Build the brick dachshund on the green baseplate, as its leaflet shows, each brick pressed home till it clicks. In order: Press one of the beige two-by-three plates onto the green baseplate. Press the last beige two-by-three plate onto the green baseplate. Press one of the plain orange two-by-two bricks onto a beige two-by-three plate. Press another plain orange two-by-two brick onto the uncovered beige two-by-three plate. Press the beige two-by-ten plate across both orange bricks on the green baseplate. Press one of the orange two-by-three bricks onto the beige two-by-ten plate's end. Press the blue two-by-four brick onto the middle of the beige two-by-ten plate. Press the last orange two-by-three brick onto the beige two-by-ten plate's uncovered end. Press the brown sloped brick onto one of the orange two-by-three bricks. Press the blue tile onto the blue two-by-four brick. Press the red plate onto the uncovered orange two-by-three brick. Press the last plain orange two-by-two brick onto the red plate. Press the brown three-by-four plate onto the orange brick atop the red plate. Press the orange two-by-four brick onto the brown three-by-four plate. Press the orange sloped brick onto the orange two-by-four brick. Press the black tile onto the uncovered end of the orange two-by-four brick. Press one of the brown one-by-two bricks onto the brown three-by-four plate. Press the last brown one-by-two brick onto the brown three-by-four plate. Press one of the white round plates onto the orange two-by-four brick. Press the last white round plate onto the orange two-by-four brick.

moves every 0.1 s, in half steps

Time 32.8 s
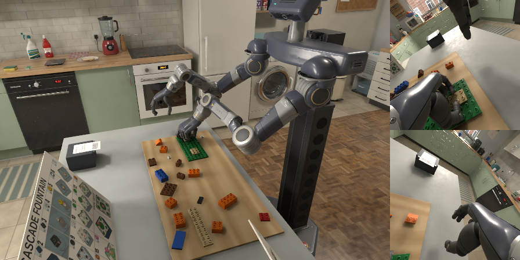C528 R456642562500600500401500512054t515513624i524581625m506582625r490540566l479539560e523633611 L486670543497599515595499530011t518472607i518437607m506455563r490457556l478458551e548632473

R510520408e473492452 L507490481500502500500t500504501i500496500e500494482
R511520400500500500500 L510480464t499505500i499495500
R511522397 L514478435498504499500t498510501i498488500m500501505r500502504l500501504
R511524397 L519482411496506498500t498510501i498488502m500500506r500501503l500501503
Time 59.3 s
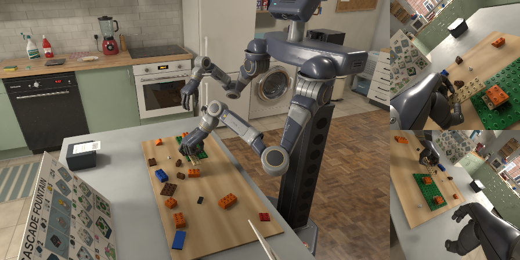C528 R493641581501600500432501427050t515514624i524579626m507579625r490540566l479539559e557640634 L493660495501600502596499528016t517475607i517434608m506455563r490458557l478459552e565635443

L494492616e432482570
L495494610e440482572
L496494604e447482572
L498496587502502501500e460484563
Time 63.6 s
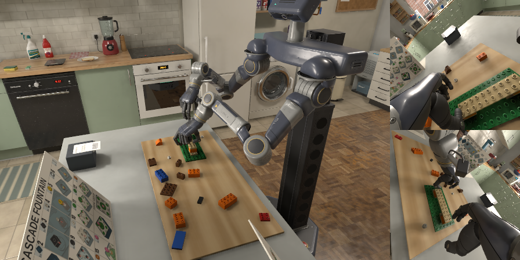C528 R494644555501600501446501416055t515512624i524582626m507582625r490540566l479539559e543638627 L488658507501600503596499529031t515485608i516421609m506457572r490460563l478460556e556632451

R504514385500476500500e434486454 L497486385r500500502l500500502
R505514386499478502500e433482447 L495488385r500500502
R505516386499478502500e438484441 L496488383499500502500m500500501
R504516385497478501500e441484431 L496486383l501500501
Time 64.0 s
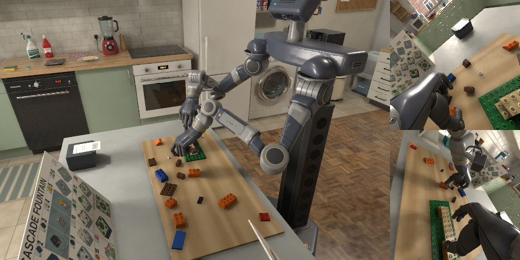C528 R494647533501600501460501408055t515512624i524582625m507582625r490540566l479539559e528634615 L487656485501600503596498528031t515485608i516421609m506456574r490459565l478460558e567632438

R504516385497478501500e446482427 L497486385497500501500r500500501
R504516385499478502500 L497488385
R504516385499476502500 L495488385l500501501
R504516385497476501500 L495486385e533484467
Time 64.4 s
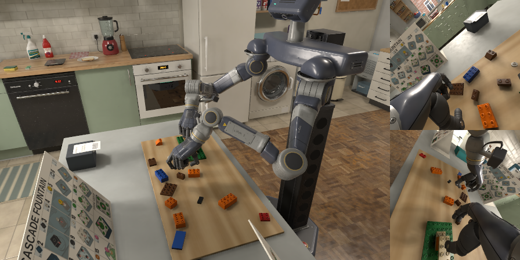C528 R495651507500600501476501403055t515512624i524582625m507582625r490540566l479539559e517630598 L486653459501600501596499528031t515485608i516421609m506457574r490459566l479460559e576631430

R502514388497478501500 L496486387e527478469
R504514394497480501500 L496486387497502501500e523480474
R503514403497480501500 L496486387e516480479
R501516420497482501500 L496488392e510478480
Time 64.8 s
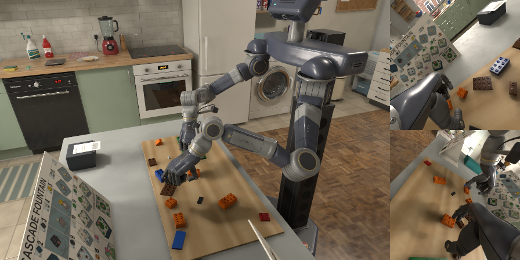C528 R496655480500600501495501400055t515512624i524582625m507582625r490540566l479539559e512625578 L484650431501600501596499527031t515485608i516421609m506457574r490460566l479461560e582626424

R500516439499488502500 L495488401e506476485
R499520468500494500500 L497490419497500501500e501480489
R500520491 L499494436e497484492
R500514504 L499500459
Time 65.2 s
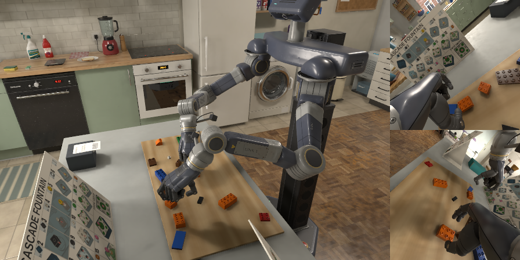C528 R496659471500600501501501400055t515512624i524582625m507582625r490540566l479539559e512623570 L483649413500600500596499527031t515485608i516421609m506457574r490460566l479461560e583622421

L500502475
L500502491
hold
hold
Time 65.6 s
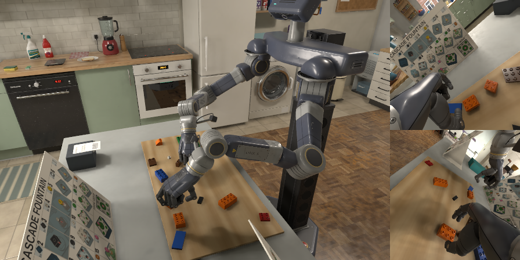C528 R495660471500600501501501400055t515512624i524582625m507582625r490540566l479539559e512623570 L483650408500600500596500527031t515485608i516421609m506457574r490460566l479461560e583621421

hold
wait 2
L502498505
R501496503 L501498507
hold
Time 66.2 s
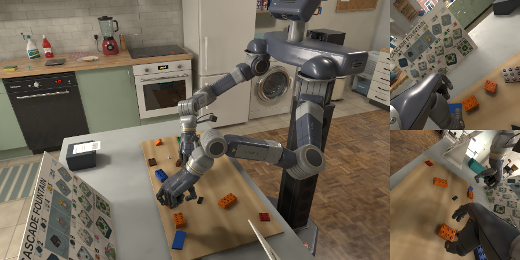C528 R495660471500600501501501400055t515512624i524582625m507582625r490540566l479539559e512623570 L483650408500600500596500527031t515485608i516421609m506457574r490460566l479461560e583622421

hold
L501498503
R503500504t500502500i500498500m500499500
R502506505497498501500t500506500i500495500m500495500
R501514507497496501500
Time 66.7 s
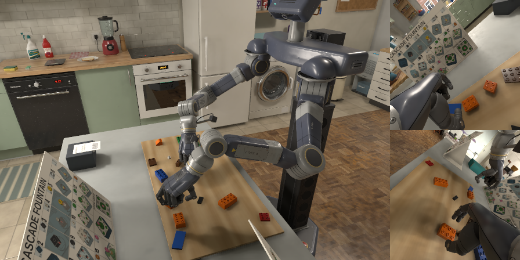C528 R495661471500600500502500400049t515516624i524579626m507579625r490540566l479539559e512624571 L483650408500600500596500527031t515485608i516421609m506457574r490460566l479461560e583622421

R501522507i500495500m500495500
R502526505500498500500t500504500i500495500m500495500
R503524504t500504500i500495500m500495500
R501520503i500495500m500496500
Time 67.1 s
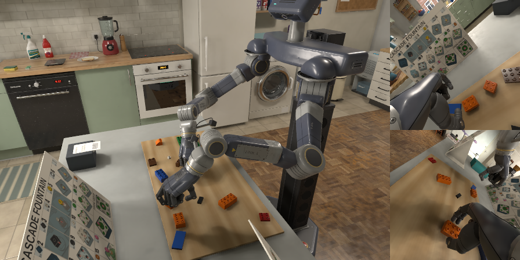C528 R496666472500600500504500400038t515520624i524573626m507573625r490540566l479539559e514627571 L483650408500600500596500527031t515485608i516421609m506457574r490460566l479461560e583622421

R501512503t500504500i500495500m500496500
Rt500504500i500494500m500496500
Rt500504500i500494500m500496500
Rt500505500i500494500m500496500
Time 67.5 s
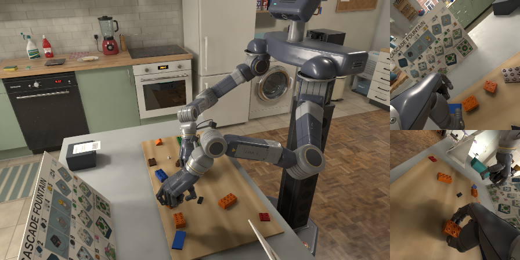C528 R495668472500600500504500400030t515523625i524568626m507569625r490540566l479539559e514627572 L483650408500600500596500527031t515485608i516421609m506457574r490460566l479461560e583622421

Rt501500500i500499500m500496501
Rt501503499i500497499m500499500
R501496503t502515496i499492497m499495497r500500498l500500499
R501490503t502527492i498486496m499490495r500500497l500500497
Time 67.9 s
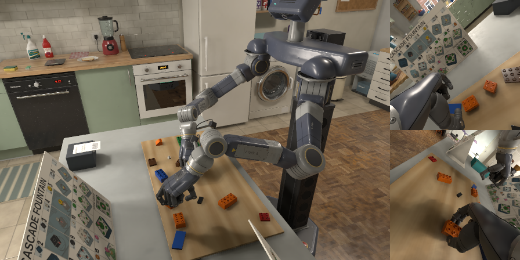C528 R495667472500600500504500400027t515524624i524566625m506567625r490540565l479540559e514627572 L483650408500600500596500527031t515485608i516421609m506457574r490460566l479461560e583622421

R501484503t503533488i497483494m499487494
R501480503t503532489r500500497l501500497
R501484503r500500497
Rl501501498
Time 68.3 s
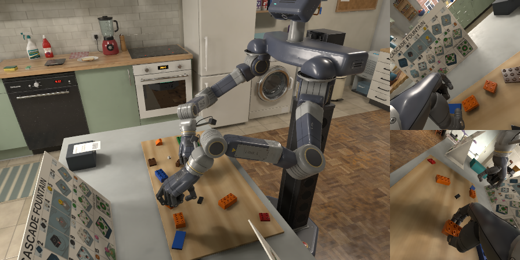C528 R495664472500600500503500400026t514525624i523566625m506566624r490540561l479540555e513626571 L483650408500600500596500527031t515485608i516421609m506457574r490460566l479461560e583622421

R504498502m500487495r500500497l500500498
hold
Rr500501497l500500498
hold
R501494507500502500500
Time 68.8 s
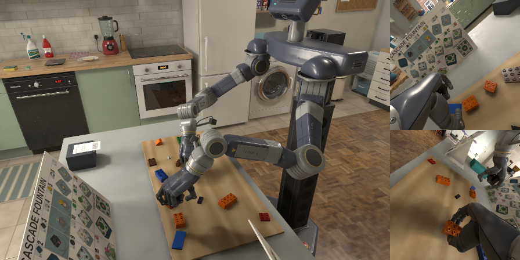C528 R495664472500600500504500400026t514525624i523566625m506566624r490541558l479540553e513626571 L483650408500600500596500527031t515485608i516421609m506457574r490460566l479461560e583622421

R499478515500508500500r500501498l500501499
R498464530500518500500e491492529
R495462558500532500500
R491470586500546500500r499501499l500501499
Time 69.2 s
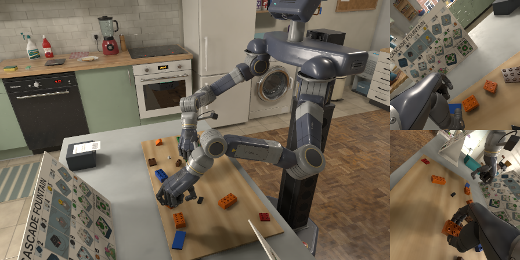C528 R495659477500600500494500400026t514525624i523566625m506566624r490541556l478541552e512626578 L483650408500600500596500527031t515485608i516421609m506457574r490460566l479461560e583622421

R488480606500558500500
R486486614501564498500
R486490619499566497500e536532578
R487492620501566498500e540530570
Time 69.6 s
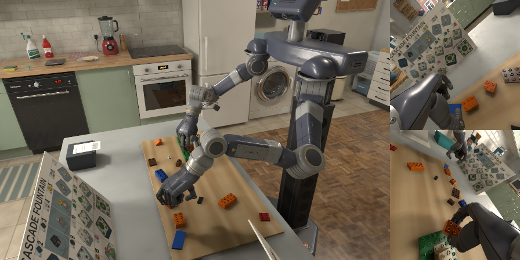C528 R491655503500600499446499416026t514525624i523566625m506566624r490542556l478542551e519633597 L483650409500600500596500527031t515485608i516421609m506457574r490460566l479461560e583622421

R486494619501566498500e544530559
R486494617501566498500e545528548
R486494612501564498500e542524540
R488496602503558499500e536520530
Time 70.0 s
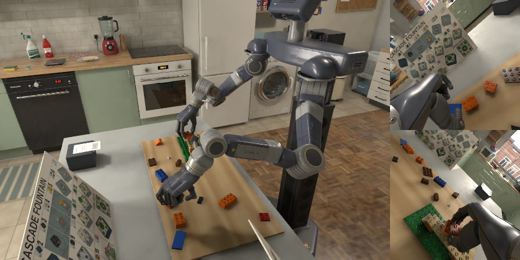C528 R488653528501600497412499452026t514525624i523566625m506566624r490542556l478542551e529640608 L483649409500600500596500527031t515485608i516421609m506457574r490460566l479461560e583622421

R491500586503548499500e531516523
R493504566501536498500
R495512540501520498500
R500514518503508499500
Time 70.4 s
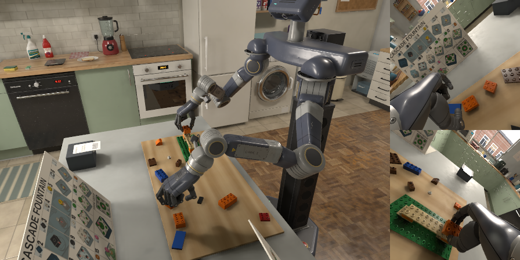C528 R486654542501600497403500477026t514525624i523566625m506566624r490542556l478542551e536644612 L483649409500600500596500527031t515485608i516421609m506457574r490460566l479461560e582622421

R502508505
R501502503502502501500
hold
hold
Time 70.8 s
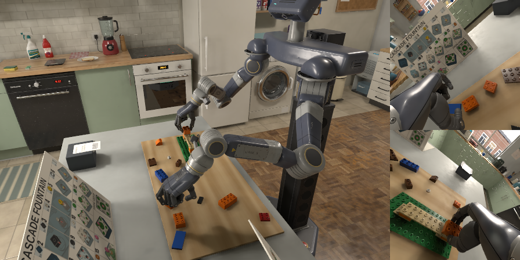C528 R486655543501600498402500479026t514525624i523566625m506566624r490542556l478542551e537644612 L483650408500600500596500527031t515485608i516421609m506457574r490460566l479461560e582622421

hold
R504502500
R504508500497500501500
R504510502
R501510503
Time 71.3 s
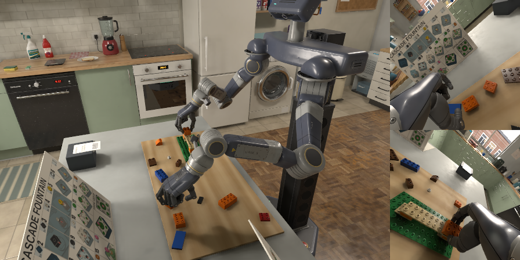C528 R487657542500600497402500479026t514525624i523566625m506566624r490542556l478542551e539645612 L483650408500600500596500527031t515485608i516421609m506457574r490460566l479461560e582622421

hold
R501502503
hold
hold
R501510503
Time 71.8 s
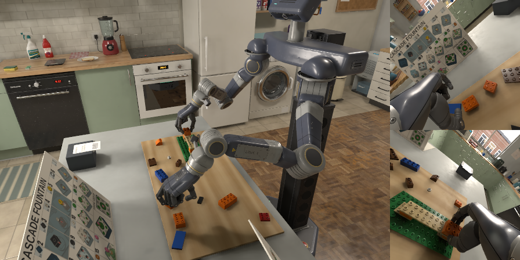C528 R487657542500600497402500479026t514525624i523566625m506566624r490542556l478542551e539646612 L483650408500600500596500527031t515485608i516421609m506457574r490460566l479461560e582622421

R501516503
R501520503
R501524503
R501520503
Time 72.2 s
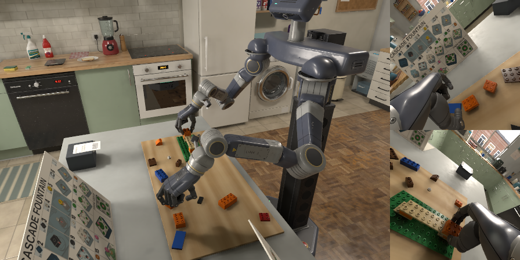C528 R487659542499600497402498479026t514525624i523565625m506566624r490542556l478542551e541646612 L483649408500600500596500527031t515485608i516421609m506457574r490460566l479461560e582621421

hold
hold
R501510503t503524493i499488497m499491497r500501500
R501502503t501508498i500496499m500497499
R501498503t500499500i500501500m500501500r500499500
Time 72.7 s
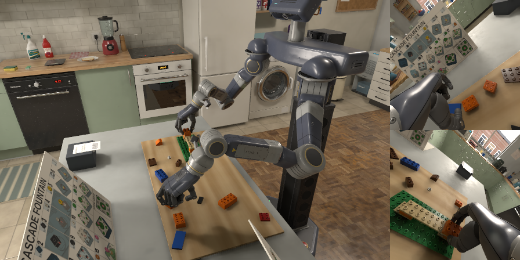C528 R487658542500600497402499479026t514525624i523565625m506566624r490543556l478542551e540646612 L483650408500600500596500527031t515485608i516421609m506457574r490460566l479461560e582622421

R501494503t500498500i499502500m500502500r500499500
R502476501t500498500i499503500m500503500
R501460494t500497500i500504500m500504500e460474495
R489462465500496500500t500489500i500512500m500512501r500499502l500498504
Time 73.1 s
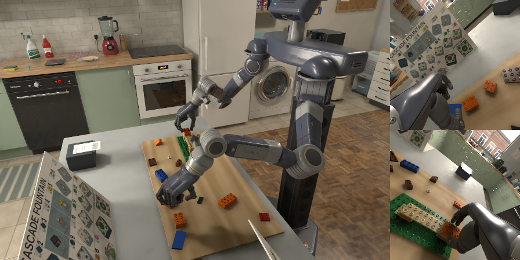C528 R486654542500600497402500479033t514521624i523569625m506570624r490542556l478542551e536644612 L483649409500600500596500527031t515485608i516421609m506457574r490460566l479461560e582622421

R477474432503492499500i501513500m500511501r500499506l500499503
R469490407503488499500t501493500m500509501l501498506
R464500396500486500500l501500503
R464504391500486500500r500500502l500500503e448462430
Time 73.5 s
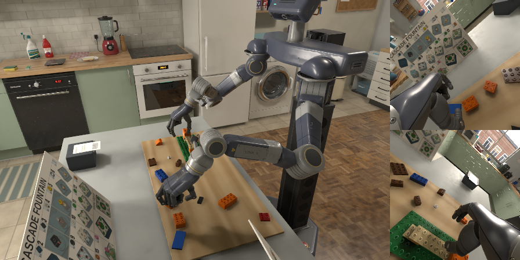C528 R480651523501600499404501471055t515512624i524582625m506581625r490541562l478540556e522636599 L483650408500600500596500527031t515485608i516421609m506457574r490460566l479461560e582622421

R464504391499486502500r500500502l500500502e455458427
R463504393499486502500r500500502e464462422
R463504393500486500500r500500502e471462417
R463506393499486502500r500500502l501500501e477460414
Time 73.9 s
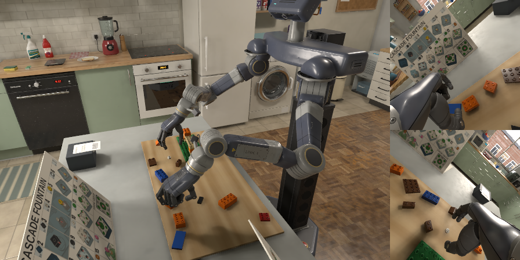C528 R472652502502600500407502462055t515512624i524582625m506582625r490541564l478540558e513627582 L483650408500600500596500527031t515485608i516421609m506457574r490460566l479461560e583622421

R462506395499486502500e484458413
R466508401499488502500
R468510409499488502500r500500501l500499501
R474520428499490502500
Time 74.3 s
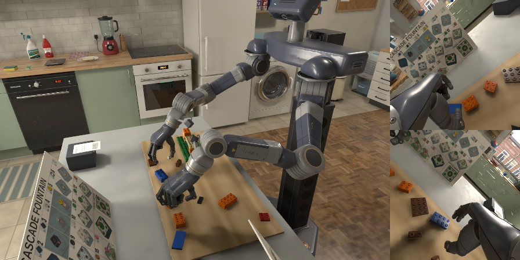C528 R465653479502600501412502453055t515512624i524582625m506582625r490541565l479540559e511618563 L483650408500600500596500527031t515485608i516421609m506457574r490460566l479461560e583622421

R480528451499494502500
R489530478
R496526498
R500516504499500502500
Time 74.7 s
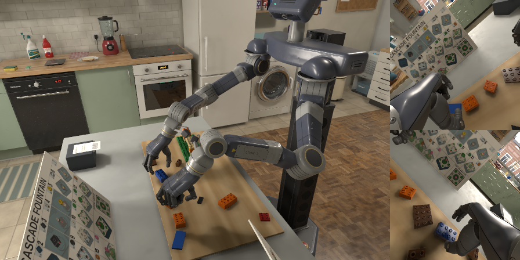C528 R461660469502600501414502450055t515512624i524582625m506582625r490540566l479539560e513617555 L483650408500600500596500527031t515485608i516421609m506457574r490460566l479461560e583622421

hold
hold
R503500504
hold
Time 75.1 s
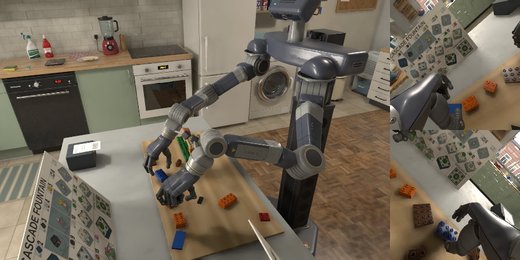C528 R461661469501600501414502450055t515512624i524582625m506582625r490540566l479539560e513617556 L483650408500600500596500527031t515485608i516421609m506457574r490460566l479461560e583622421

Rt500504500i500496500m500496500
R503506504499498502500t500505500i500495500m500495500
R507514504499496502500t500505500i500495500m500495500
R507522504499496502500t500504500i500495500m500495500
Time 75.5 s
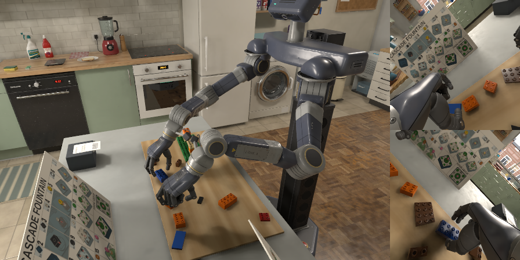C528 R462663470500600501414501448046t515516624i524577625m506577625r490540566l479539560e514618556 L483650408500600500596500527031t515485608i516421609m506457574r490460566l479461560e583622421

R505524503t500504500i500495500m500495500
R503522504t500504500i500495500m500495500
R501516503t500504500i500495500m500495500
R501508503t500504500i500495500m500495500
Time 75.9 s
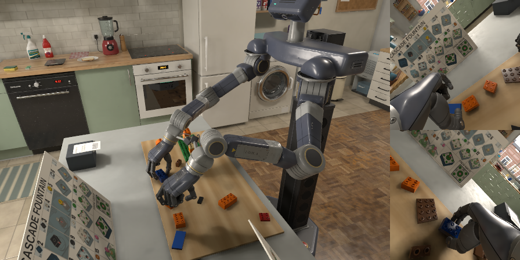C528 R462668470500600500415500448035t515521625i524570625m506570625r490540566l479539560e515621557 L483650408500600500596500527031t515485608i516421609m506457574r490460566l479461560e583622421

Rt500504500i500495500m500495500
Rt500505500i500495500m500495500
Rt500502500i500495500m500495500
Rt500506499i500498500m500497499
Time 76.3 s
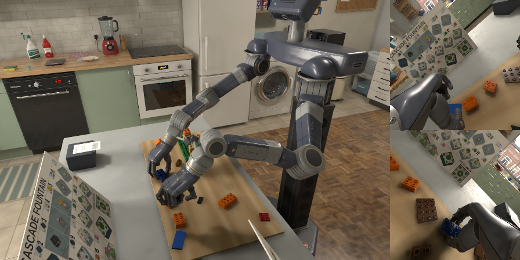C528 R462668470500600500415500448029t515522625i524566626m506566626r490540566l479539560e515621557 L483650408500600500596500527031t515485608i516421609m506457574r490460566l479461560e583622421

Rt501519495i499493498m500492497r500500498l501501498
R502492501t503531490i498488496m499488494r500500497l501500497
R502488501t503533488i498485495m499485493l501500497
R504482502t503533488i498483494m499483493r500500497l501500497
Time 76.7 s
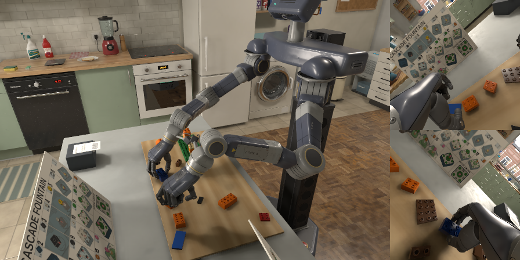C528 R462666470500600500415500448026t515525624i524566625m506566625r490540563l479539557e515620557 L483650408500600500596500527031t515485608i516421609m506457574r490460566l479461560e583622421

R503480504r500500497
Rl500500498
Rr500500497l500500498
R501498503
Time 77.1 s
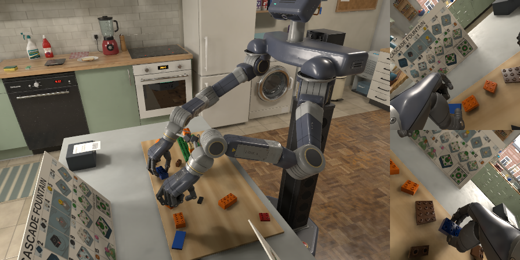C528 R462664470500600500415500448026t515525624i524565625m506565625r490540560l479539554e514620557 L483650408500600500596500527031t515485608i516421609m506457574r490460566l479461560e583622421

Rr500501497l500501498
R503496504
R509486514500502500500e494496515
R515476528500504500500r500501498l500501498
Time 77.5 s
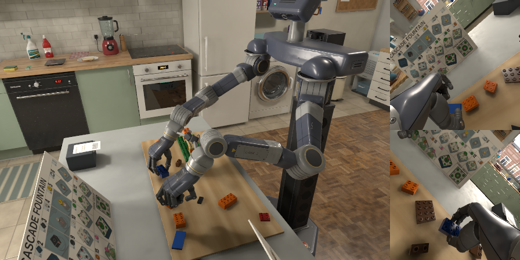C528 R463662471500600500414500449026t515525624i524565625m506565625r490541558l479540553e513620558 L483650408500600500596500527031t515485608i516421609m506457574r490460566l479461560e583622421

R525474551500508500500
R535478572500510500500
R541482587500512500500t504533488r499501499l500501500
R546486594500514500500
